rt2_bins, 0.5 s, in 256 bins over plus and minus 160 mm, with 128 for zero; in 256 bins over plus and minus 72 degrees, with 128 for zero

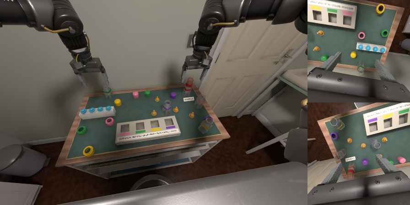R 557 -280 309, 0 0 -100, 0 100 0, 99. L 590 222 312, -1 0 -100, 7 100 0, 100. Base. Camera 127 -10 637, 66 -9 -75, -14 -99 0

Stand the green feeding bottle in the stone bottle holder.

0 142 69 64 128 128 136 88 165 140 97 129 138 46 88 128 128 128
